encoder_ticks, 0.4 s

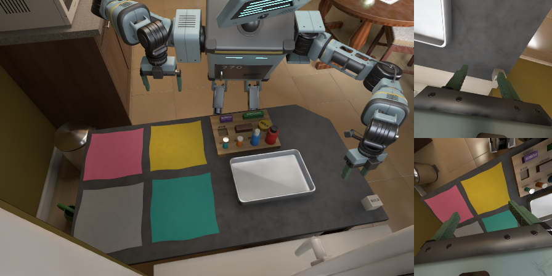R joints 22 120 37 124 -53 90 -132, 370 -320 312, 0 0 -100, 0 100 0, 110. L joints 118 55 -79 85 79 -87 43, 616 389 132, 19 4 -98, -22 98 0, 66. Torso joints 295. Base. Camera 1035 -124 925, -58 -3 -81, -4 100 -1
2298,3417,2466,3464,1442,3070,541,110,3388,2674,1144,3021,2942,1062,2532,66,295,0,0,2048

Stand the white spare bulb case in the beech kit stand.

2297,3417,2466,3464,1441,3070,541,110,3369,2644,1160,2822,2922,1119,2373,66,295,0,0,2048
